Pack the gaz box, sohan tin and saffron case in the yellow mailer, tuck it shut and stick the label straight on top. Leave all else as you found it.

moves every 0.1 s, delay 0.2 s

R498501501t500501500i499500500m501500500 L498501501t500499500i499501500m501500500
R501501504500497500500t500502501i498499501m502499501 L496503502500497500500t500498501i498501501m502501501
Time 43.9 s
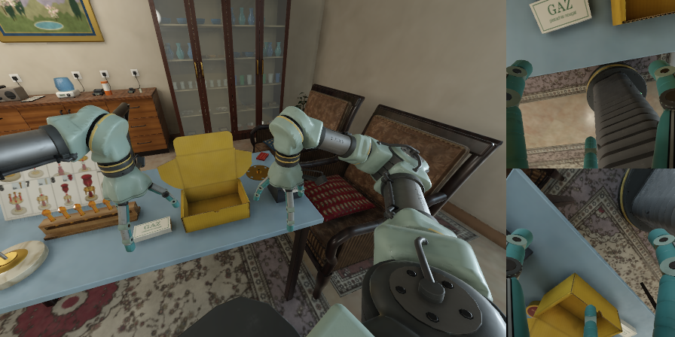C534 R522602347500600500420500439142t500418647i571541647m429541647e585567344 L429596330499600500580500560142t500582647i571459647m429459647e398535269 E463534

R506500508500493500500t500507502i491495503m509495503 L493507503500492500500t500494502i493504503m508504503
R514500515500486500500t500502501i498499501m502499501 L488513504500484500500t500496500i497502500m503502500
R521500522500479500500t500506501i493495502m507495502 L483518506500476499500t500498500i496502501m503502501
R526500527500474500500t500499498i502501498m498501498 L479521507500471499500t500493502i490506503m509506503
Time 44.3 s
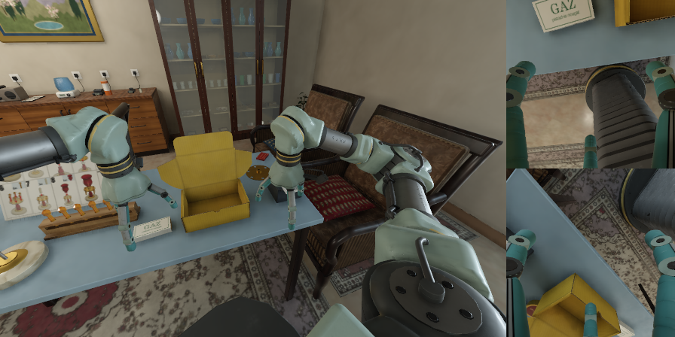C534 R523602349500600500423500436137t500423648i566538649m434538649e585567344 L428597330499600500577501564139t500578648i567461648m433461648e398535269 E463534

R529500530500472500500t500502500i497498501m503498501 L477523507500469499500t500499500i499500500m501501500
R529499530500471500500t500497499i504503498m496503498 L477523507500468500500t500495501i494504501m507504501
R530499530500471500500t500498499i503502498m497502498 L477524507500468500500t500502498i504498498m496498498
R529500530500471499500 L478523507500468500500t500495500i495503500m505502500
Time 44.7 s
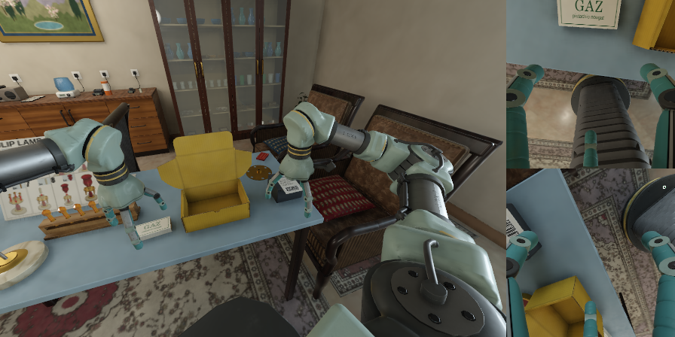C534 R533602359500600500448500414134t500424648i565537649m435537649e594564339 L421604332500600500548500588127t500573648i561465649m439465649e395541269 E463534

R529500530501471499500 L477523507500468500500t500504498i506496497m494496497
R526500527501474499500 L479521507500471500500
R522500523501478500500 L482518506500476500500t500505499
R514500516500485500500 L488512504500484500500
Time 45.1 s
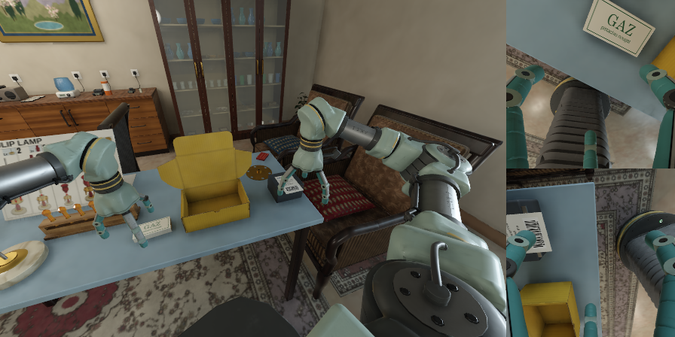C534 R543602368500600500479500402140t500422646i567539646m433539646e598562335 L414611333500600500513500599132t500575647i564463647m436463647e394547269 E463534

R507500509 L493507503
hold
hold
hold
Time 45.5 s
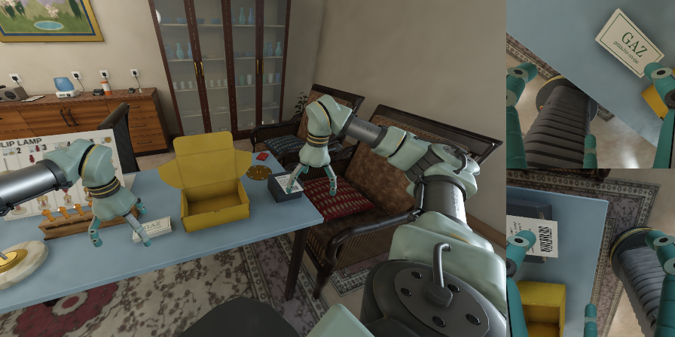C534 R547602372500600500492500400140t500422646i568539646m432539646e599562335 L412614334500600500499500600137t500577647i566462646m434462646e393549269 E463534

hold
hold
L498502502
R497501502 L497503503
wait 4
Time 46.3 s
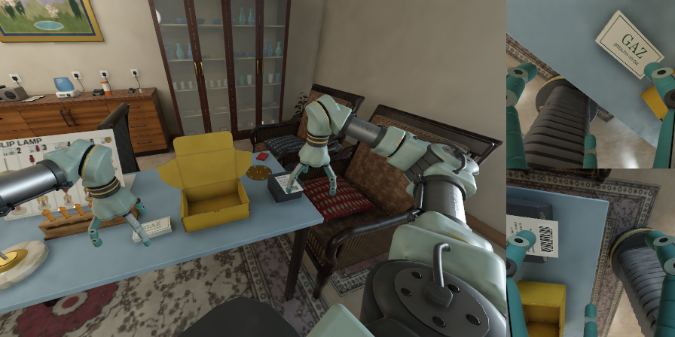C534 R547602372500600500492500400140t500422646i568539646m432539646e598562335 L411614334499600500499500600137t500577647i566462646m434462646e393550269 E463534

B500498502
B502491507
B504481515
R501502503 B508471525
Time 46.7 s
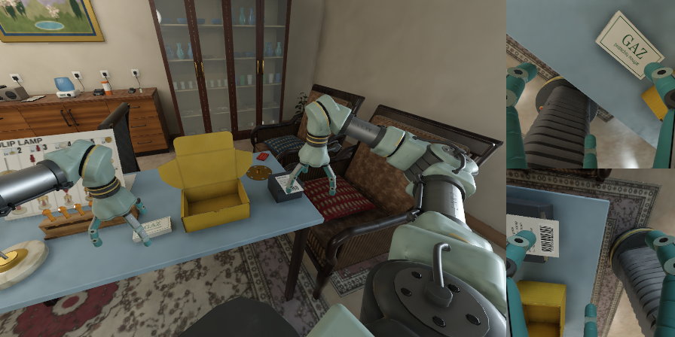C534 R547601372500600500492500400140t500422646i568539646m432539646e599562335 L411614335500600500499500600137t500577647i566462646m434462646e394550270 E463534

B512461534
B515452540
B515446544
B514442546
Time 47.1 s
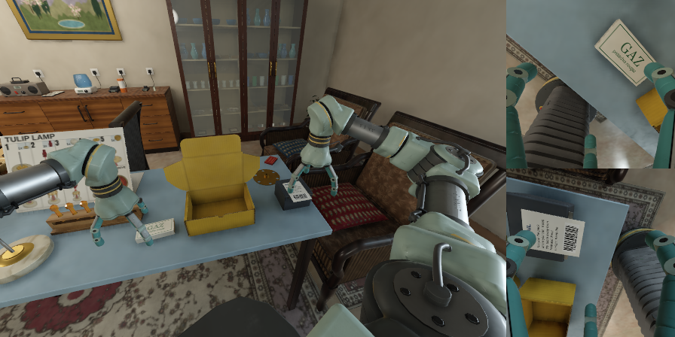C534 R551601373501600500492500400140t500422646i568539646m432539646e606562334 L415615335500600500499500600137t500577647i566462646m434462646e400549270 E463534

B514440548
B514440549
B515442548
L499503502 B514445546
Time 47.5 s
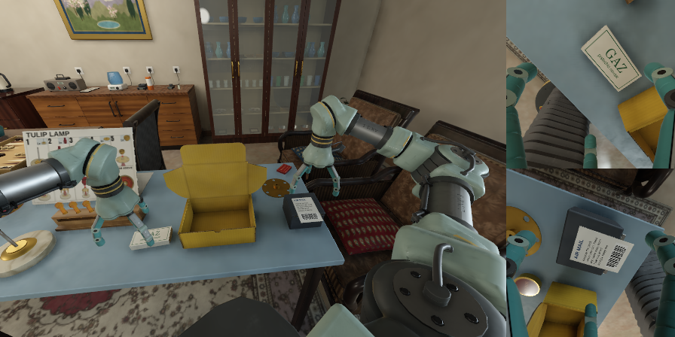C535 R551601372500600500492500400140t500422646i568539646m432539646e604561328 L415614334499600500499500600137t500577647i566462646m434462646e396549269 E463534

B513450541
B513456535
B509465528
B505476521
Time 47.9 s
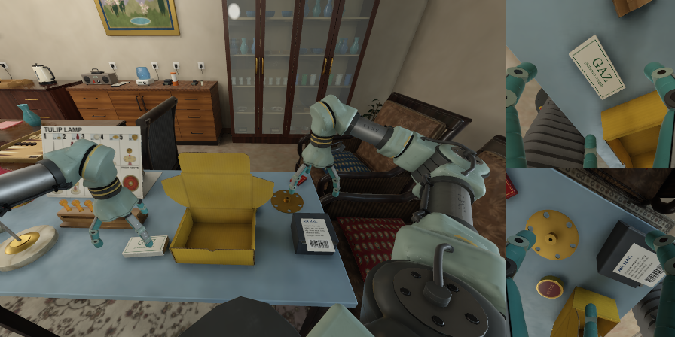C536 R550603368500600499492499400140t500422646i568539646m432539646e603561326 L414615330499600499499501600137t500577647i566462646m434462646e394548261 E463534

B502487512
hold
hold
hold
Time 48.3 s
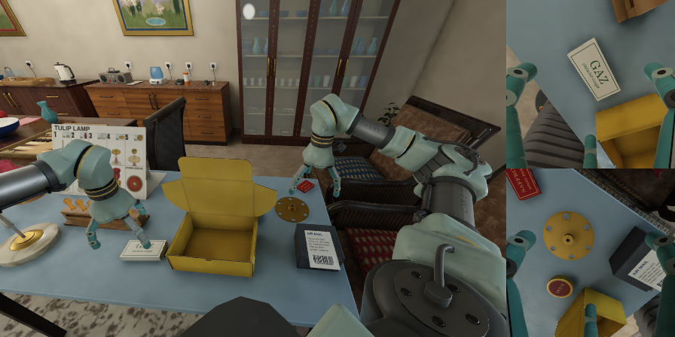C535 R550601367500600500492500400140t500422646i568539646m432539646e604561327 L414614330500600500499500600137t500577647i566462646m434462646e394548262 E463534

hold
hold
hold
hold
